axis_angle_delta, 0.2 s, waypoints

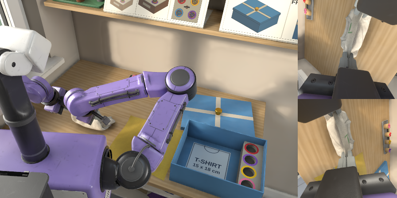R 395 -57 109, 57 -6 -82, 77 -32 56, 5. L 431 55 109, 49 -28 -82, -82 18 -55, 5. Base. Camera -364 -311 841, 77 4 -64, 7 -100 1

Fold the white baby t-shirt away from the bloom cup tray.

right position: -2.2 0.7 -2.8; rotation: 0.29 0.95 0.13 5.6; gripper: 0.0
left position: -2.2 0.7 -2.8; rotation: 0.29 0.94 -0.17 5.2; gripper: 0.0
base: 0.0 0.0 0.0
